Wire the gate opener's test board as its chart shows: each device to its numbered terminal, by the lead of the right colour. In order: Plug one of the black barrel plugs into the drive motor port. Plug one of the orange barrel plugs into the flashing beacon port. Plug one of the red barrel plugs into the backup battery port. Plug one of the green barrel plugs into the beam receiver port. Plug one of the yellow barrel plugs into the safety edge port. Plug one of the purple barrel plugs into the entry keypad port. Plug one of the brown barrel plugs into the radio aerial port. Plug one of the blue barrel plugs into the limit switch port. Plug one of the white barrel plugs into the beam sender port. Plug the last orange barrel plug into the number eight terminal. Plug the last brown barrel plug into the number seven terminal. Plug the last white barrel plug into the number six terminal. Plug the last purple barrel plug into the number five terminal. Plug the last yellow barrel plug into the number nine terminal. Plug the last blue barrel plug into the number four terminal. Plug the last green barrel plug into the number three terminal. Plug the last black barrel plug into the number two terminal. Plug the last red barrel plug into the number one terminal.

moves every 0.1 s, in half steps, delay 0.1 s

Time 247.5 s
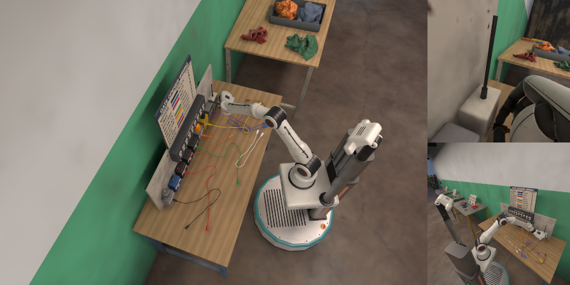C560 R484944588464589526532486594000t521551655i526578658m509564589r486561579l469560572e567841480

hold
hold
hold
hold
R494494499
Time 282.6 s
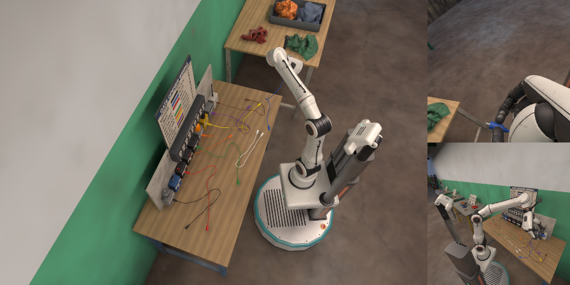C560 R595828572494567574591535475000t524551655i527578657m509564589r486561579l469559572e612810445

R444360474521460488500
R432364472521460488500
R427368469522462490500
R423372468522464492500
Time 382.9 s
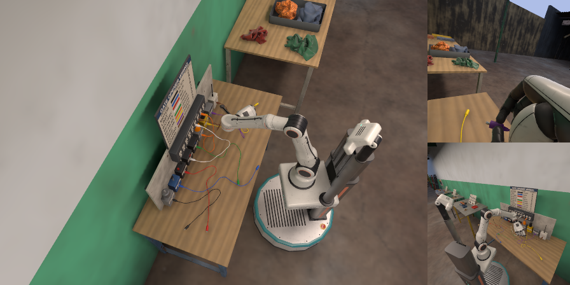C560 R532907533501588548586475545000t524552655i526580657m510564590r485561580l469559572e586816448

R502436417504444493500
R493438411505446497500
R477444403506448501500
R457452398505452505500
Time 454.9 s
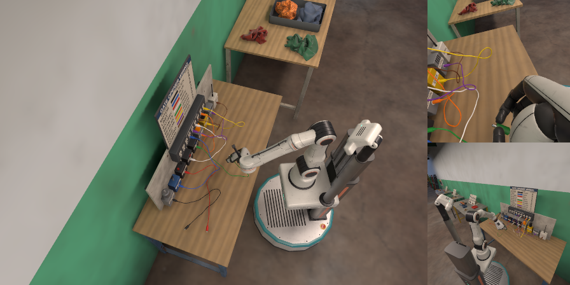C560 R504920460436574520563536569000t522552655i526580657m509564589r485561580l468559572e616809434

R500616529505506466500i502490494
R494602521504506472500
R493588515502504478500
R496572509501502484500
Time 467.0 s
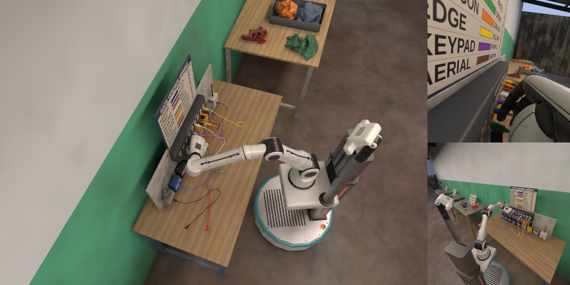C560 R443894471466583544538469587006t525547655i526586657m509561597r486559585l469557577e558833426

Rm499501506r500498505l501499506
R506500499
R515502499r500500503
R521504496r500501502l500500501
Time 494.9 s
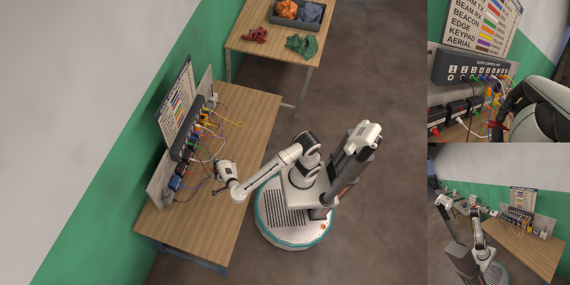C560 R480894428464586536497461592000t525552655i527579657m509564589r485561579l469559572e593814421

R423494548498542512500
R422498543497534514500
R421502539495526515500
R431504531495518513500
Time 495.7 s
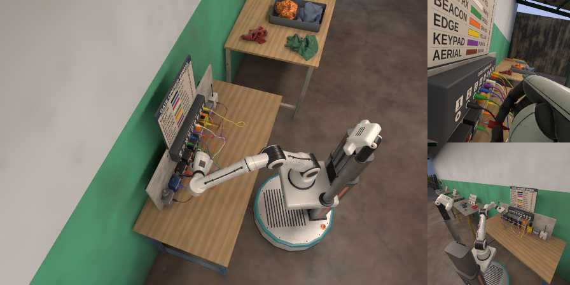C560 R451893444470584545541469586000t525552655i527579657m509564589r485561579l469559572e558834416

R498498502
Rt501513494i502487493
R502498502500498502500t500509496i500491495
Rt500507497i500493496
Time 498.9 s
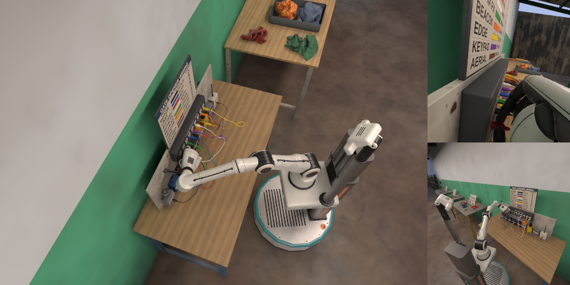C560 R435893450468583545541469586000t522553655i526580657m509564589r485561579l469559572e546848416

R493498505
R495498505t505516492i503483490
R499498504
R504498503
R506498501500498500500
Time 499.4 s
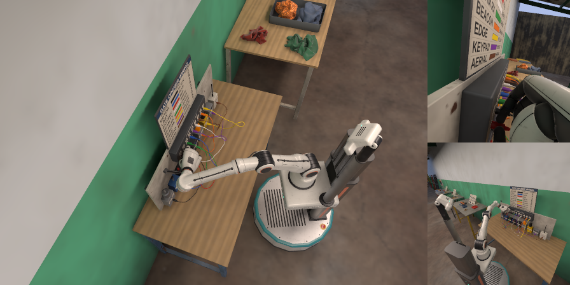C560 R434893450467583545540469586000t521553654i526580657m509564589r485561579l469559572e547847416

R508498502
R508498502t504514493i503485492
Rt504516492i504484491
hold
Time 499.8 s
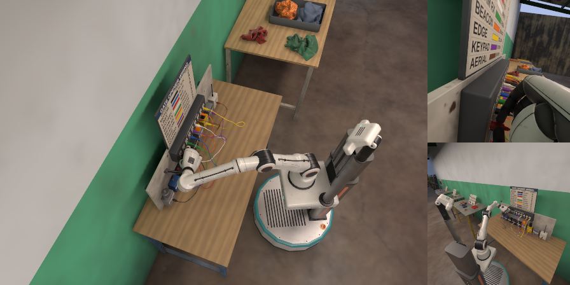C560 R435894450467583545539469587000t523553655i526580657m509564589r485561579l469559572e548845416

Rt503515492i502485491
Rt502516492
Rt502517491i498484490
hold
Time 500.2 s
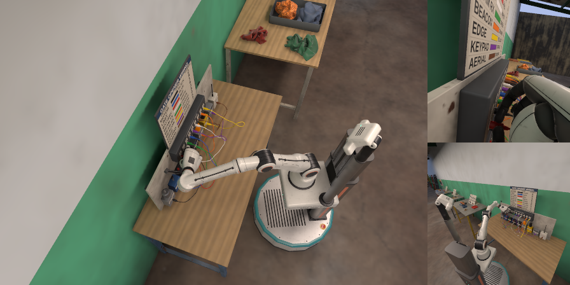C560 R435894450467583545540469586000t523553655i528580658m509564589r485561579l469559572e548845416

Rt504517491
hold
Rt504515492i503486491
Rt504514493i503486492
Rt503513493i503487492
Ri502487493
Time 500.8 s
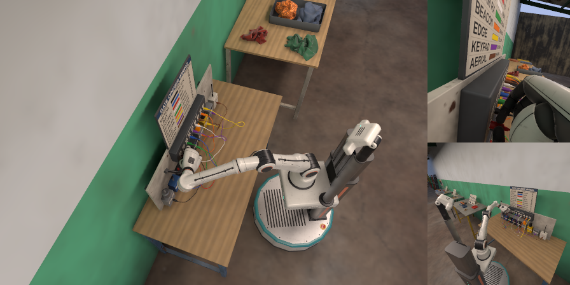C560 R435894450467583545539469587000t523552655i526580657m509564589r485561579l469559572e548845416

R506498501t503512494i502488493
hold
hold
R504498503t501508496i501492496
R501498504t500502499i500498499
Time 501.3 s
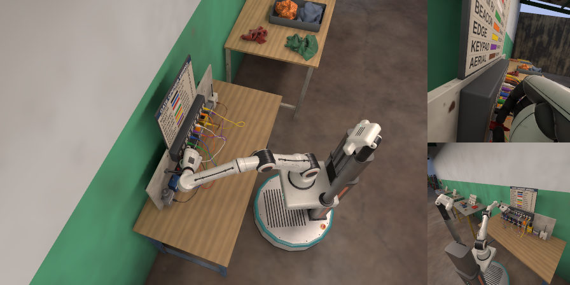C560 R435894450467583545539469587000t523552655i526579657m509564589r485561579l469559572e548845416

Rt500499500i500501500
Rt501498500i500502500
R504500501t501498500i500503500
Rt501498500
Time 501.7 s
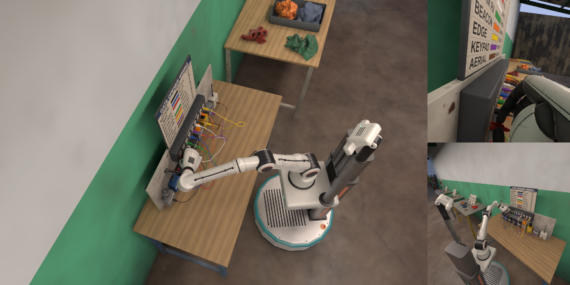C560 R435893450467583545540469586001t523550655i526581657m509564589r485561579l469559572e548846416

R504498501t500493501i499507500m500499504r500499502l500499502
R506496499t500488501i498511499m500498509r501495505l501496504
R511490496500498500500t500486499i498515499m500497511r500499507l500499506
R516480491500496500500t500490499i498512499m500499510r500499505l501499504
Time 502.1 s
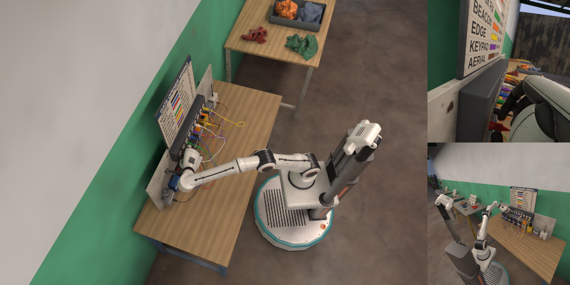C560 R436893449467583545539469587014t523541656i524591657m509562595r486558583l469557575e548845416

R529466479500496500500i499507500m500500507r499502506l501499508
R544458464500496498500r500501505
R562456445500500500500m500501502r500500503l501499505
R575462429500506500500m500500501r500499502
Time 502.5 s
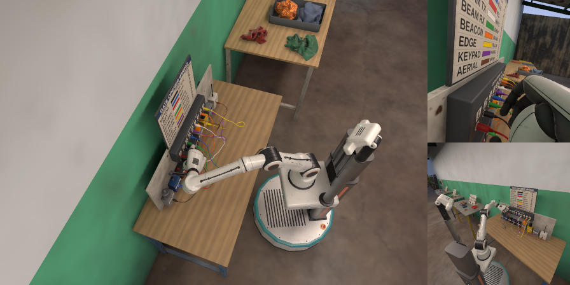C560 R443886443466583544536469588026t523534655i523600657m509561604r486559590l470555583e555838415

R575474423500510500500m500500501r500499502
R570484426500510500500r500499502
R559488440r500499502
R548488455498500498500
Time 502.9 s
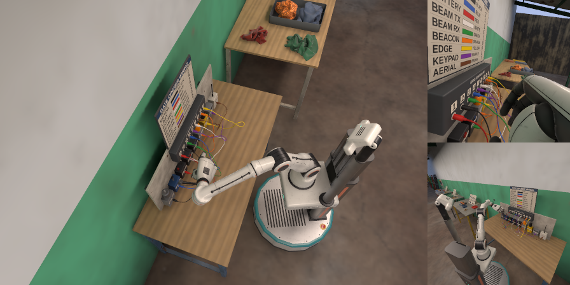C560 R458881427466582546541469586026t523533655i523600657m509562605r486558593l470555584e564831411

R532488472
R522492482500498498500
R510496492
hold
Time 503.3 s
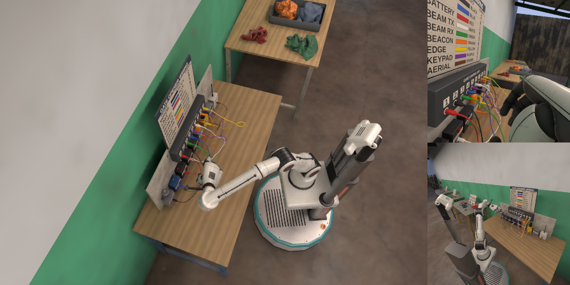C560 R465879420466582545539469586026t523533655i523600657m509562605r486557593l470555584e569828409

hold
hold
hold
R504498503
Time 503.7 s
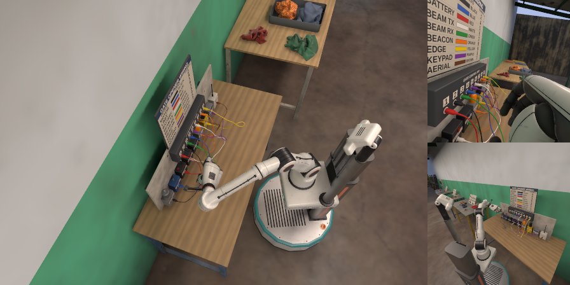C560 R465879420467583545540469586026t523533655i523600657m509562605r486557593l470555584e568828409

hold
R504498503
hold
hold
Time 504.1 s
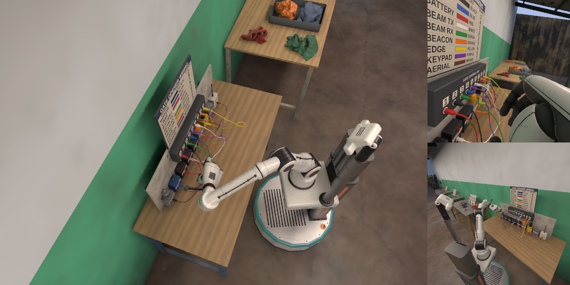C560 R465879420467583545540469586026t523533655i523600657m509562605r486557593l470555584e569828409

hold
hold
hold
hold
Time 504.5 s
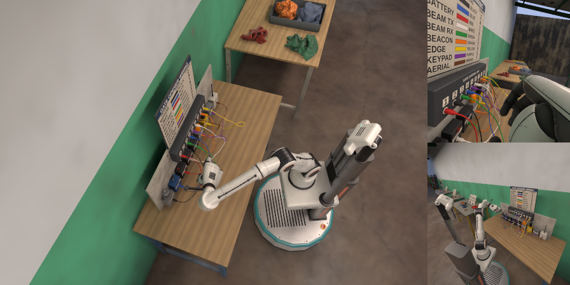C560 R465879420467583545540469586026t523533655i523600657m509562605r486557593l470555584e569828409

done
